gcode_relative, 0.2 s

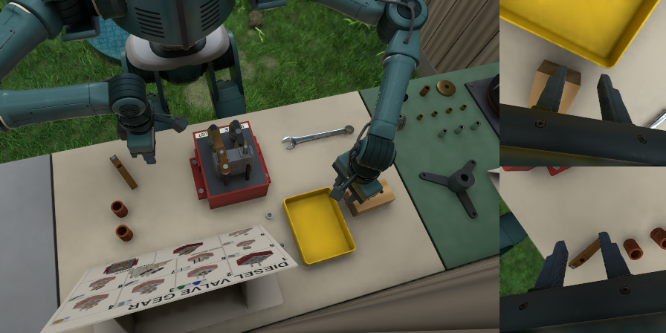R 331 -131 142, 0 0 -100, 99 -16 0, 40. L 519 301 61, 0 -1 -100, -97 -25 0, 39. Base. Camera 754 -57 881, -40 17 -90, 28 96 5

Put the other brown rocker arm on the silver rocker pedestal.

T1 G91 G1 X-13.2 Y-28.3 Z-24.1 A0.1 B0.0 C-17.0 S39.7
